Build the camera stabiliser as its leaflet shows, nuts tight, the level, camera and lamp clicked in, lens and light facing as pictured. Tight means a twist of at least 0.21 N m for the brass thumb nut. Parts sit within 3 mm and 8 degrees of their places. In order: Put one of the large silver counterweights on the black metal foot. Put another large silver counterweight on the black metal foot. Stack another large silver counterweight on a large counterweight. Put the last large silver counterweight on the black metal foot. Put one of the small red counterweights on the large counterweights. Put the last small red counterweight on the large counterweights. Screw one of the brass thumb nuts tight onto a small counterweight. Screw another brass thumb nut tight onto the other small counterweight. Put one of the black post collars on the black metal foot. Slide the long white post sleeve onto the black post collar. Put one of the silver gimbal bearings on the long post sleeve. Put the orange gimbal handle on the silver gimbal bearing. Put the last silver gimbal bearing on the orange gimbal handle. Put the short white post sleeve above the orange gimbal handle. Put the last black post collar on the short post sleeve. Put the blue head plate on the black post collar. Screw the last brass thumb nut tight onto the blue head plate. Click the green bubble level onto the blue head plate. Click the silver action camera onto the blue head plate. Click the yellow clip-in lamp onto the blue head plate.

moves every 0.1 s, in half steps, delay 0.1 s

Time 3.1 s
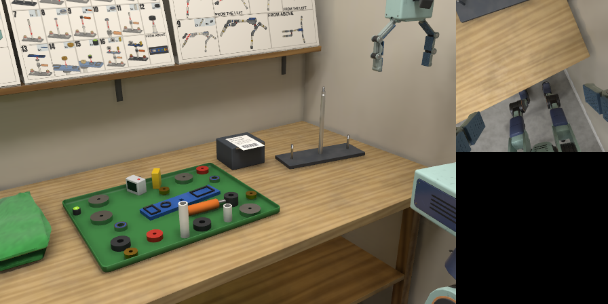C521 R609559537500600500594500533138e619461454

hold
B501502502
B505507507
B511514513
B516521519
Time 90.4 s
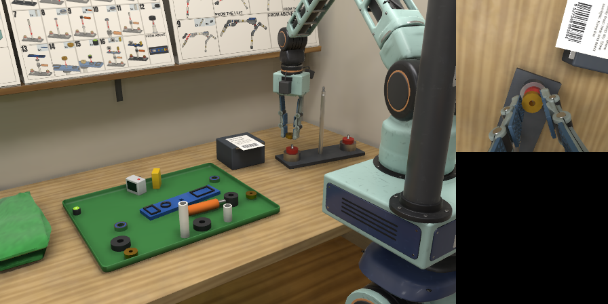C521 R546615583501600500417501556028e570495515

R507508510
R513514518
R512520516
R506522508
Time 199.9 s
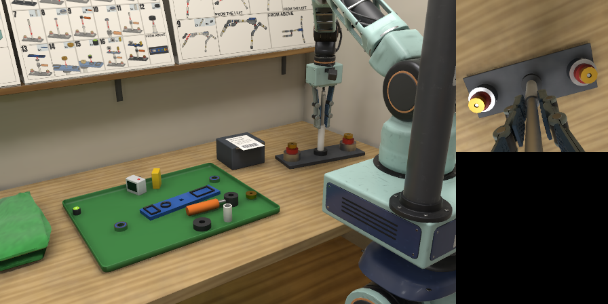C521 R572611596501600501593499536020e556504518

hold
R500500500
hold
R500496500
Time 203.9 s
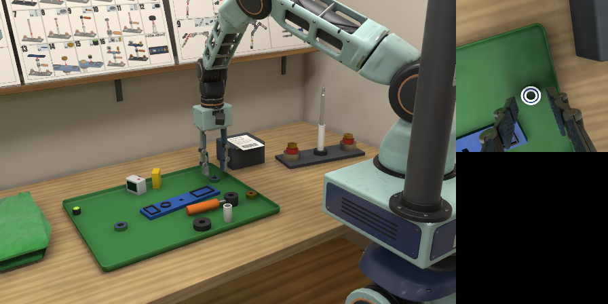C521 R488630553500600500586500552047e518509489

R496526499
R498530499
R500522500
R499512502
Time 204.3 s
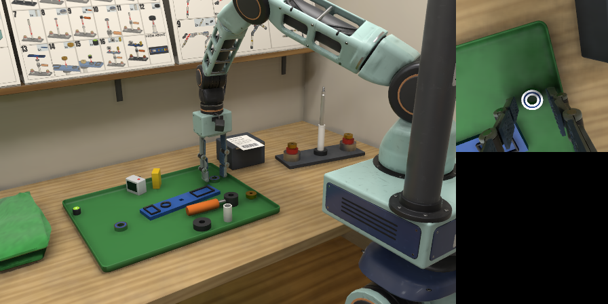C521 R487635553500600500586500552047e516512490

hold
hold
R500500500502498501481
hold
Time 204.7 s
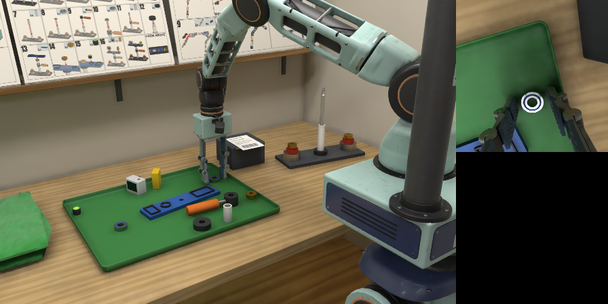C521 R487636553500600500585500552045e516512490

R501500498500500500500
hold
hold
hold
R500500500500500500495
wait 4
R502480501500500500490
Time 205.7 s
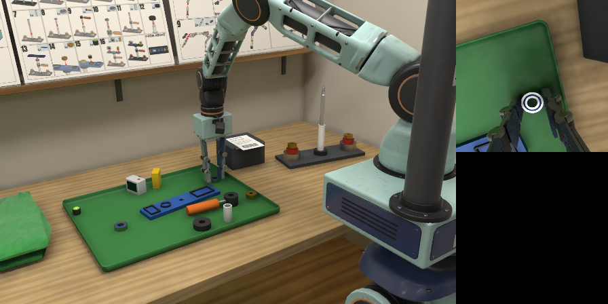C521 R487636553500600500585500552031e516512490

R509460498500502500500
R530440496500504500500e516454480
R552432494500504500500
R569428499498506499500
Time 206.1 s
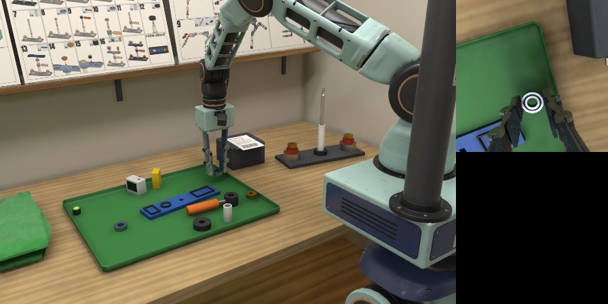C521 R492627553499600501586500551031e520502486

R581430507499506498500
R584432520499506498500
R581436528499506498500
R581438538498504499500
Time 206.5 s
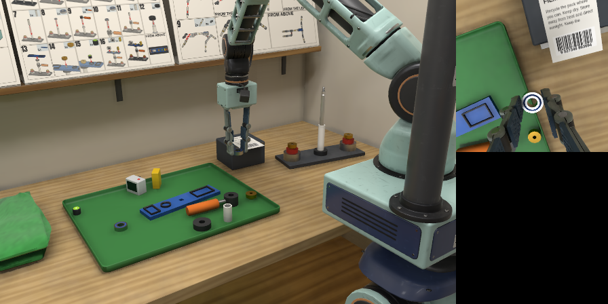C521 R509611555500600501588500547031e531490485

R578438546498504499500
R577438551500506500500e533484516
R574440555
R569442556501504498500
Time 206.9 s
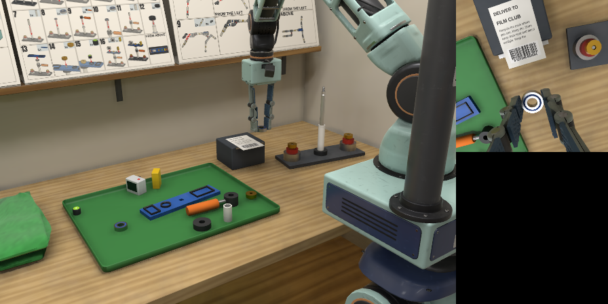C521 R526598565499600500590501543031e539486489

R570442560501504498500
R571442562500504500500
R569444562500504500500
R569446564500504500500
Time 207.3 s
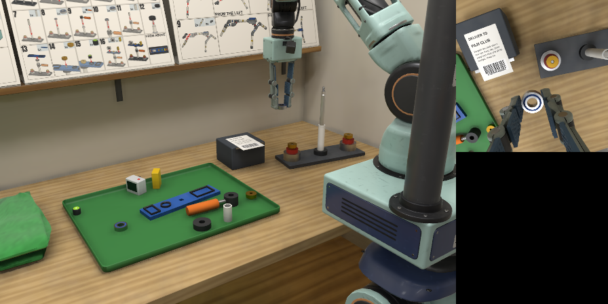C521 R541585578500600500591500541031e547486496

R571448562500504500500
R574452561500504500500
R574456559502506499500e531524544
R565470548
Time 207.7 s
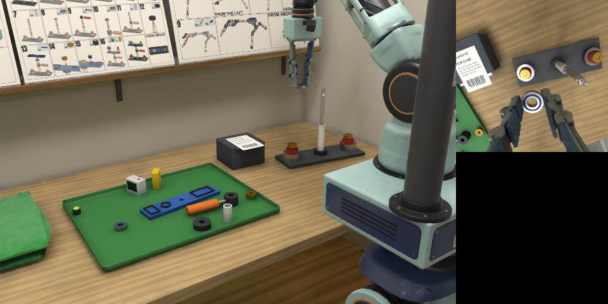C521 R557574591500600499593500538031e554490506

R551484538500502500500
R536500525500502500500
R521512512
R507510504
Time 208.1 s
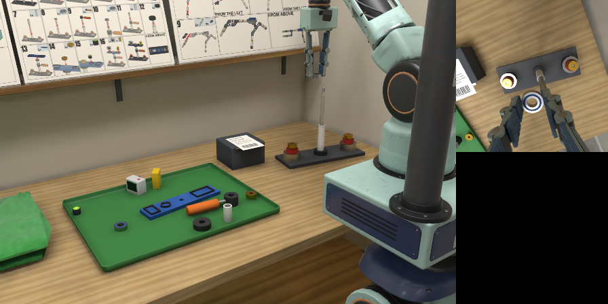C521 R568571598500600499593500536031e559494511

hold
hold
hold
R512506493
